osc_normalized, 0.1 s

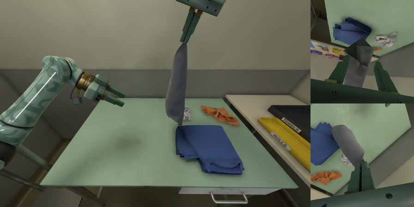R 537 -95 1351, 26 21 -94, 39 87 30, 2. L 506 143 1135, 13 -75 -65, 99 17 0, 51. Base. Head 0 38. Camera 152 0 1389, 79 0 -62, 0 -100 0

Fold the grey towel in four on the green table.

[0.006, 0.006, -0.004, 0.018, 0.024, -0.112, 0.95, 0.000, 0.000, 0.000, 0.000, 0.000, 0.000, 0.07, 0.000, 0.000, 0.000, 0.000, 0.000]
